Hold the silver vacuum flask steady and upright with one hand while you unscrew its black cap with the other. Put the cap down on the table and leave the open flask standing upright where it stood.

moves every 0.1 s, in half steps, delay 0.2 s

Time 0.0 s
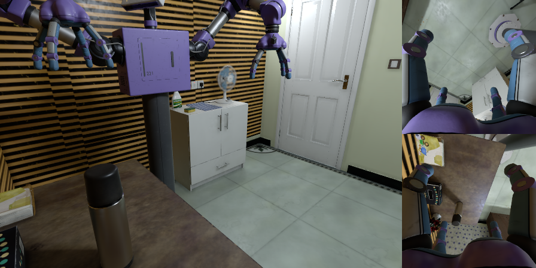C520 R405501430500600500600500505195t500390679i609500679m500609679r391500679 L585518522500600500417500445195t500610679i610500679m500390679r390500679

hold
Ri503500499r497500499
Ri513500494r487500494
Ri523500489r477500489
Ri526500486r474500486
Ri521500486r479500486
Ri514500489r486500489
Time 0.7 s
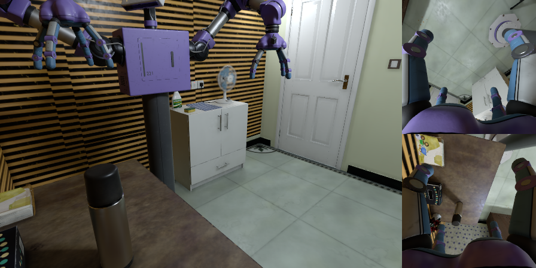C520 R405501430500600500600500505195t500390679i627500671m500609679r373500671 L585518522500600500417500445195t500610679i610500679m500390679r390500679

Ri505500495r495500495
Ri508500493r492500493
Rt500501500i506500495m500499500r494500495 Lt500499500i499500500m500501500r501500500
R507502491500502496500t500512500m500488500 L500502500498498501500t500488500i488500500m500512500r512500500
R520508473504504488500 L500506500495498504500i488500500m500512500r512500500
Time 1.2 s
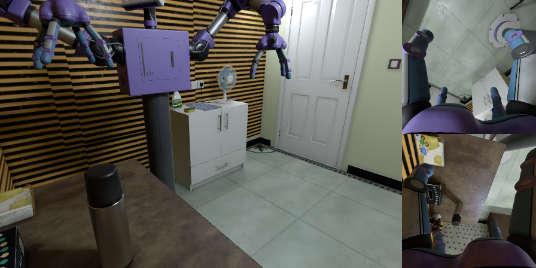C520 R405501430500600500600500505195t500390679i641500662m500609679r359500662 L585518522500600500417500445195t500610679i610500679m500390679r390500679

R533512453505506479500t500510499m500489499 L499514498490496508500t500490500i489500500m500511500r511500500
R543518438506510472500t500506499m500490499 L500520494487492510500t500494500i489500500m500511500r511500500
R548520434507512469500t500506500m500489500 L499524487484490513500t500495500i491500500m500509500r509500500
R547520433509514467500t500506500m500488500 L499526481482490514500t500495500i496500500m500504500r504500500
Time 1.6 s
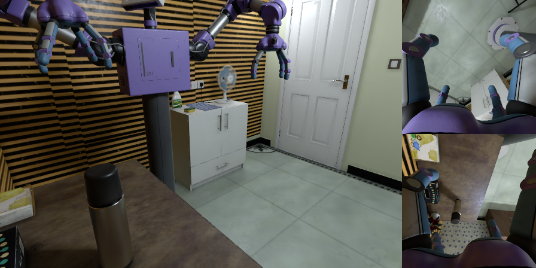C520 R409502425508600502600492502174t500403679i646500658m500597679r354500658 L585520522497600496418496443175t500598679i597500679m500403679r403500679

R547520433507514467500t500507500m500487500 L499530475481490516500t500496500
R544522436507514467500t500508500m500488500 L497532469479488517500t500495501i486500501m500514501r514500501
R542522437505514468500t500508500m500488500 L496534461477488518500t500498500i498500500m500502500r502500500
R543520438504516466500t500508500m500495500 L496538457476488520500t500495500i492500500m500508500r508500500
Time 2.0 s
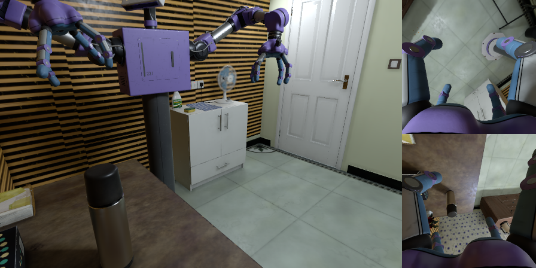C520 R420506412531595507595469492152t500411679i646500658m500582679r354500658 L584525518488598483423480439161t500591679i590500679m500410679r410500679

R539520440504516466500t500508500m500495500 L493540453476486522500t500499499i505500499m500495499r495500499
R538522442504516466500t500508500 L491540454477486524500
R536522443504516466500t500509500 L489538455477488524500
R535522446504518466500t500501500i499500500m500492499r501500500 L487538456475490525500t500501500
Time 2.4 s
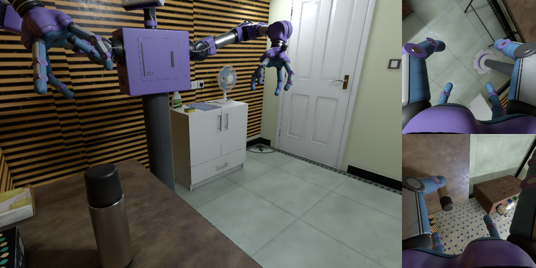C520 R429511399553584507584449480132t500421679i646500658m500573679r354500658 L583533508476591465434459438149t500586679i583500679m500417679r417500679

R531522447503518469500t500512499i497500503m500477497r503500503 L484536459475490525500
R530520450503518469500t500507500i499500500m500492500r501500500 L482534460476492526500
R529522452503518469500t500501500i501500499m500508501r499500499 L481532462476492526500
R528522457502518467500 L479532463474492527500
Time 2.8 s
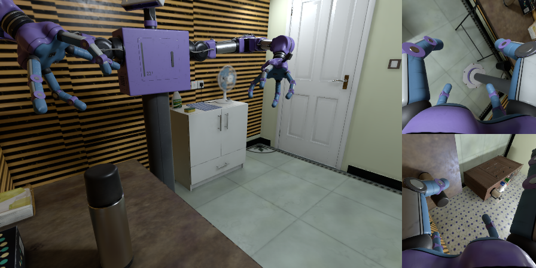C520 R436515387572570503567432469113t500429679i645500659m500562678r355500659 L580541499464578448448437442155t500588679i587500679m500413679r413500679

R525522460502520467500i503500497r497500497 L479532467474492527500
R524520463503520469500 L481530469474490527500
R525520465503520469500i503500497m500501500r497500497 L482528470474490527500
R522520468504522471500i503500497r497500497 L485528472474490527500
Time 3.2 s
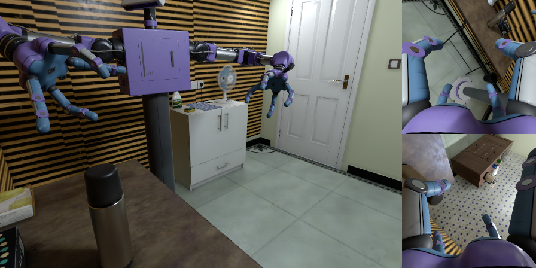C520 R442519378585552494545421459118t500431679i642500661m500569679r358500661 L575547491454559433466419453155t500588679i587500679m500413679r413500679

R521520471504522471500i503500497r497500497 L485526473475490525500
R517518472504524471500i503500497r497500497 L488526475476488522500
R515516473504526471500i506500494r494500494 L490526474480490521500
R511516474503528473500 L488524475482492520500
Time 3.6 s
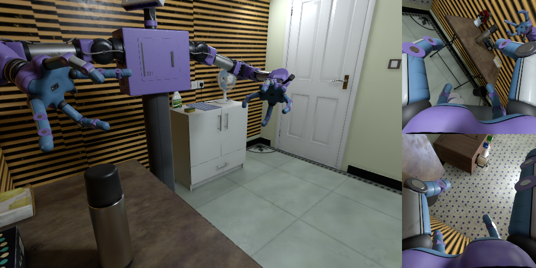C520 R447522371593533482521415452119t500430679i640500663m500570679r360500663 L572552484450535421485407467155t500588679i587500679m500413679r413500679

R510514475504528473500 L487520471484492519500
R506512476505528474500 L486520469487494516500
R502510478508530476500 L484520463489496515500
R500510478508530477500 L480518460491498516500
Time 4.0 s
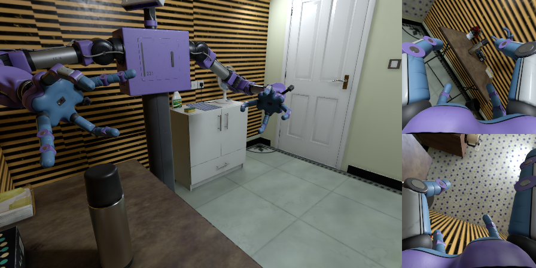C520 R450525365592515465493415447120t500430679i640500663m500570679r360500663 L569556478452516414501402480155t500588679i587500679m500413679r413500679

R497510480510532481500 L478518455493498516500
R494508479510532481500 L475516447495500515500
R492506479512532482500 L474516439497502514500
R490504480515532483500 L472516434499502515500
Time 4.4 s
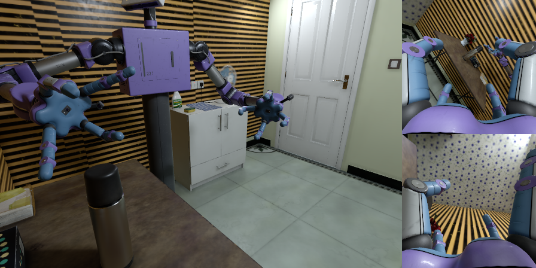C520 R449526359584503446468422446120t500430679i640500663m500570679r360500663 L565559470452504412513402488155t500588679i587500679m500413679r413500679

R491504482518530486500 L469514426501504514500
R489504483519530488500 L464512418504504516500
R489504483522530489500 L463510409506506515500
R488502485522530491500 L458510403507506517500
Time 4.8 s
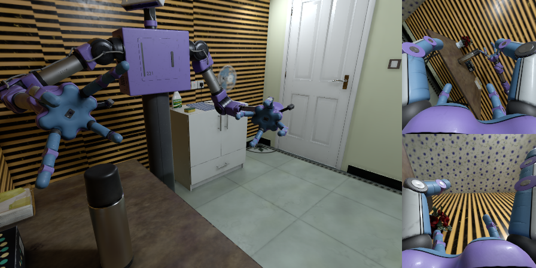C520 R447527354570501428448433448120t500430679i640500663m500570679r360500663 L559563456450497413524403489155t500588679i587500679m500413679r413500679

R489504489525526492500 L457510399507508517500
R490506491528524494500 L454508398508508516500
R493506494530522495500 L454506398508508514500
R497506497533520496500 L452508398510508513500
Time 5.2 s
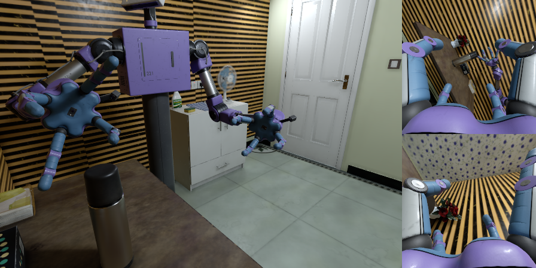C520 R444529351554510416433445450120t500430679i640500663m500570679r360500663 L551565436446493416535408485155t500588679i587500679m500413679r413500679

R499506498533518498500 L451508401510508513500
R502506499533516498500 L451508401509506512500
R503508501535514497500 L447508402511506511500
R504510500535512497500 L445508403511506511500
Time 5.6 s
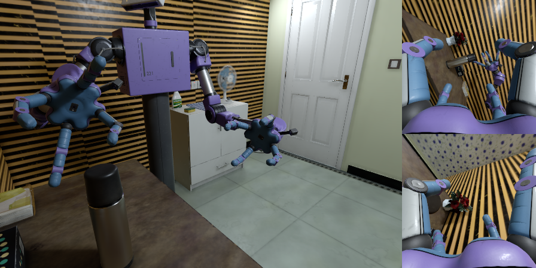C520 R443531350542528414424459450120t500430679i640500663m500570679r360500663 L540566414441492419544413477155t500588679i587500679m500413679r413500679

R506512500537512496500 L442506407513506510500
R511514500538512498500 L441506409514506508500
R511514500533510498500 L436502411514506508500
R511514500530508499500 L434500412516504507500
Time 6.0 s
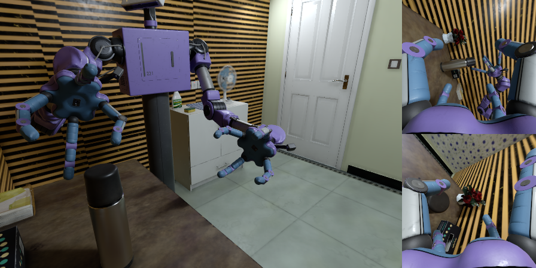C520 R444534350535549420418474448120t500430679i640500663m500570679r360500663 L528567394438491422550420468155t500588679i587500679m500413679r413500679

R506512500523506500500 L435498422517502504500
R506506500513504499500 L442496434516502502500
R503502501506502500500 L459498454513502499500
R500502500 L475498473508500499500
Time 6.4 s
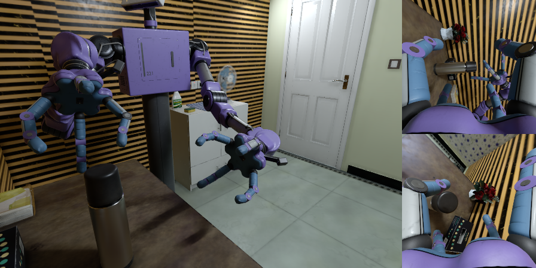C520 R446537351532565431415486449120t500430679i640500663m500570679r360500663 L514567376434495425553426458155t500588679i587500679m500413679r413500679

L489500487
hold
hold
hold
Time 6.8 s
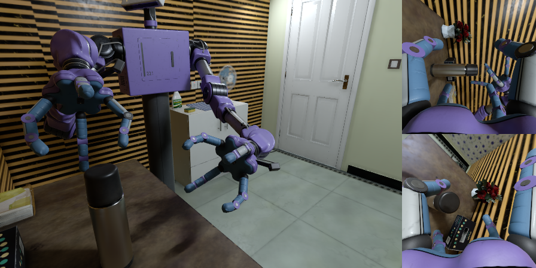C520 R446537351531567432415488449120t500430679i640500663m500570679r360500663 L507567369434500425553429453155t500588679i587500679m500413679r413500679

hold
R505508502507502502500t500505500m500495500
R510518505516504502500
R517524506527506503500t500505500m500495500
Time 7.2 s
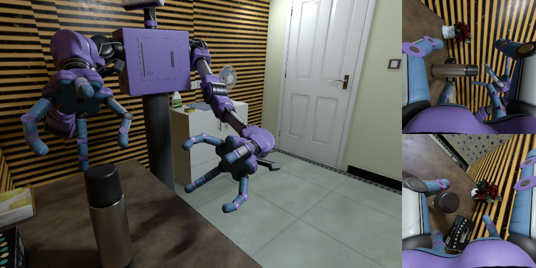C520 R446537351531567432415488449119t500431679i640500663m500569679r360500663 L507567369434500425553429453155t500588679i587500679m500413679r413500679

R517530506532508505500t500500501m500499500
R515538505534510506500t500508499i504500496m500488498r496500496
R510550503533512509500t500503500i506500495m500497500r494500495
R503558503532510511500t500512498i504500496m500485498r496500496
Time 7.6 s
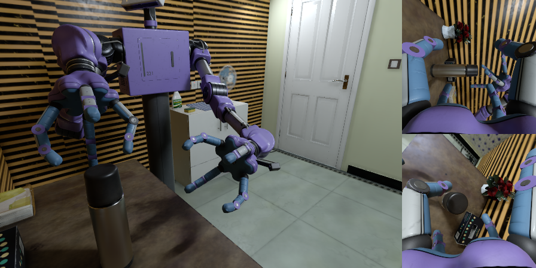C520 R449544353526580445413495452110t500435679i640500663m500565679r360500663 L507567369434500425553429454155t500588679i587500679m500413679r413500679

R501562504533508513500t500504501i506500495m500496501r494500495
R497554503528506513500t500504501m500496501
R497542503525506510500t500501500i502500498m500498500r498500498
R499526503518506508500t500509498i497500503m500487497r503500503
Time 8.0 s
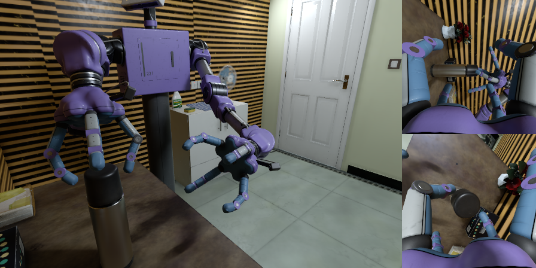C520 R449557354515593467410499457090t500445679i646500658m500554679r354500658 L507567369434500425553429454155t500588679i587500679m500413679r413500679

R502514499513504506500t500501500i500500499m500501500r500500499
R502506499i501500499m500504501r499500499
hold
R499500503500500500500
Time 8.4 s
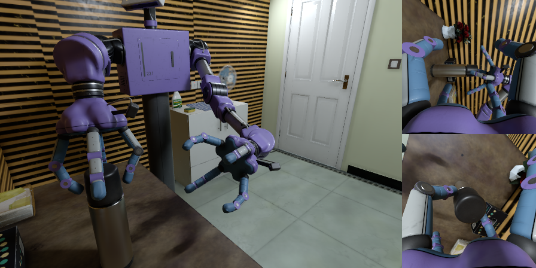C520 R449561355510596476408500460081t500449678i644500659m500549678r356500659 L507567369434500425553429454155t500588679i587500679m500413679r413500679

Rt500512500m500489500
R500500500
Rt500512500m500488500
Rt500502499i499500501m500497499r501500501
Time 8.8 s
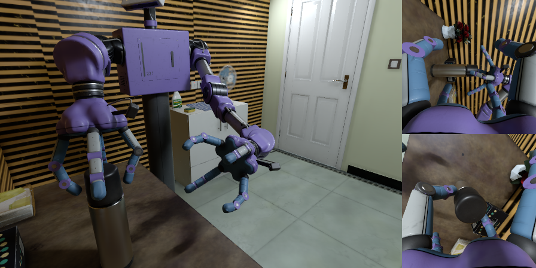C520 R449561355510597476408500460076t500453679i646500657m500548679r354500657 L507567369434500425553429454155t500588679i587500679m500413679r413500679

Rt500512494i495500505m500481492r506500505
Rt500524488i493500506m500465483r507500506
Rt500529485i492500506m500460478r508500506
Rt500528486i492500506r508500506
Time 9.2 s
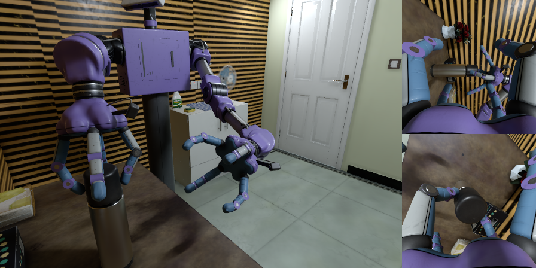C520 R449562355510597476408500460067t500457678i644500660m500544678r357500660 L507567369434500425553429454155t500588679i587500679m500413679r413500679

Rt500530486i492500506m500458478r508500506
Rt500529486i492500505r508500505
Ri492500505r508500505
Ri492500505r508500505
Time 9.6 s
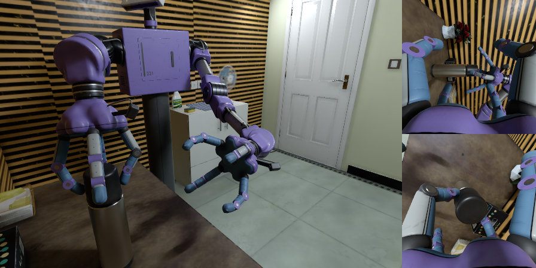C520 R449562355510597476408500460065t500458678i634500667m500543678r366500667 L507567369434500425553429454155t500588679i587500679m500413679r413500679

Ri492500505r508500505
Ri491500505r509500505
hold
Ri496500502r506500503
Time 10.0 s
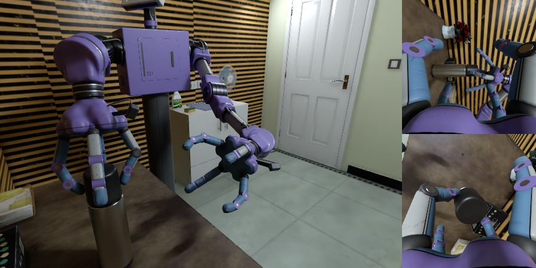C520 R449562355510597476408500460065t500458678i624500674m500543678r376500673 L507567369434500425553429454155t500588679i587500679m500413679r413500679

R500496500i497500501r504500502
hold
Ri497500501
hold
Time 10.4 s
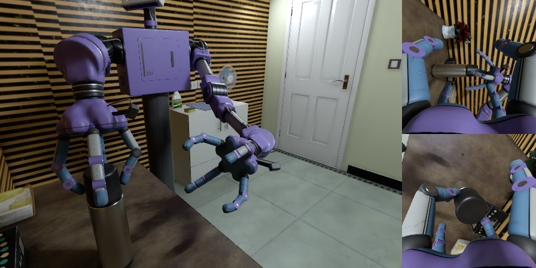C520 R449562355510597476408500460065t500458678i617500676m500543678r383500677 L507567369434500425553429454155t500588679i587500679m500413679r413500679

hold
R500482500
R504466500
R519452499
R540448499
